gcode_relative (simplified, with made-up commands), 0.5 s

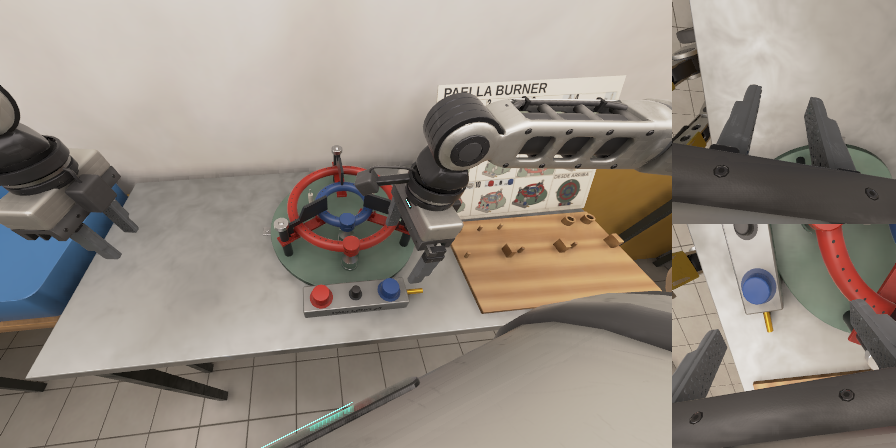R 286 -221 987, 1 7 -100, 98 -20 0, 104. L 436 193 1031, 0 0 -100, 91 -41 0, 38. Base. Head -22 52. Camera 111 -28 1342, 58 -23 -78, -37 -93 0

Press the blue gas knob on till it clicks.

T1 G91 G1 X5.3 Y-103.8 Z40.9 A15.2 B-2.9 C-20.1 S104.5
